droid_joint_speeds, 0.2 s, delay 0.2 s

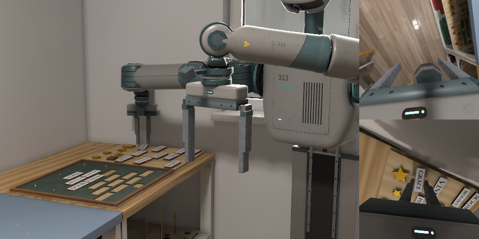R joints 78 75 111 72 -90 -80 2, -111 -867 41, 0 1 -100, -51 86 0, 33. L joints 103 18 -90 69 100 -98 52, 709 92 272, 0 0 -100, 0 -100 0, 128. Torso joints 673. Camera 1659 751 572, -77 -61 -18, -62 78 0

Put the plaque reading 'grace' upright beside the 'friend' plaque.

[0.00, 0.00, 0.02, -0.01, -0.01, 0.02, 0.00, 0.74, 0.00, 0.00, 0.00, 0.00, 0.00, 0.00, 0.00, 0.00, 0.000]
